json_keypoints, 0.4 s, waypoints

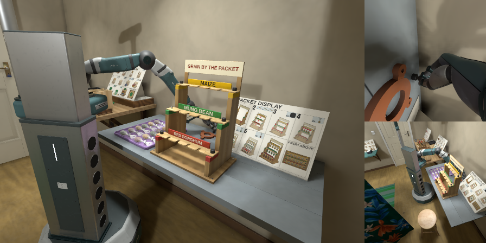R 328 -712 32, -29 -67 -68, 91 -41 2, 0, tips 14 40 125, 23 47 124, 6 50 125. Base. Camera -771 -597 446, 94 9 -33, 11 -99 4
{"arm": {"points": [362.5, -631.5, 114.4, 318.9, -708.0, 32.3, 337.1, -716.1, 32.6], "thumb": [13.9, 39.5, 124.5], "index": [23.4, 46.7, 124.4], "middle": [6.3, 50.0, 124.8]}, "base": [0.0, 0.0, 0.000]}

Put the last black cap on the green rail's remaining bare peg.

{"arm": {"points": [376.2, -601.2, 113.5, 335.1, -676.3, 28.8, 353.5, -684.1, 29.2], "thumb": [13.9, 43.4, 123.5], "index": [25.0, 50.9, 125.5], "middle": [6.2, 49.3, 124.4]}, "base": [0.3, 0.0, -0.001]}
